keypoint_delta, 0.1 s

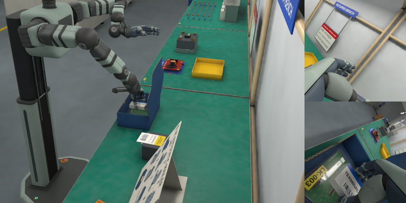R -57 843 1544, 14 99 -3, 22 0 98, 45, tips 13 11 104, 17 68 105, 3 68 105, -11 68 102. L 6 533 1766, 74 1 -67, -67 1 -74, 81, tips 13 11 103, 18 -89 104, 3 -89 105, -10 -90 102. Base. Camera 940, 1 47 88, 100 -2 0

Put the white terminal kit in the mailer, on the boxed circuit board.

R501540500504500515498500486t500515498i500491499m500495499r500499500 L501500500499500499499500499t500500500i500500500m500500500r500500500 B500500500
